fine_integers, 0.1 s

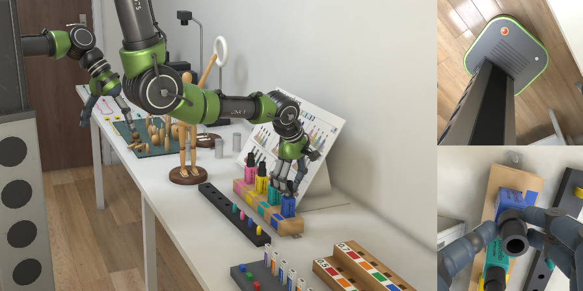R 531 -271 118, -6 1 -100, -100 -6 6, 21, tips 0 -19 145, 12 19 146, -12 18 146. L 236 160 243, 0 0 -100, 57 -82 0, 126, tips 0 75 145, 12 -74 147, -12 -74 147. Base. Camera -415 -1144 697, 59 73 -34, 78 -63 1
53063,-27148,11812,22524,-21312,-791,2059,0,-1887,14509,1151,1919,14631,-1152,1844,14650,23585,16003,24330,-29940,-9409,31,12610,0,7518,14543,1152,-7409,14653,-1152,-7409,14653,0,0,0

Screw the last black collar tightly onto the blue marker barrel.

53001,-27195,11850,25812,-17031,-682,2979,0,-2302,14515,1152,2339,14632,-1151,2275,14654,23588,16021,24328,-29939,-9408,32,12610,0,7519,14542,1151,-7410,14652,-1152,-7410,14652,1,-3,-2
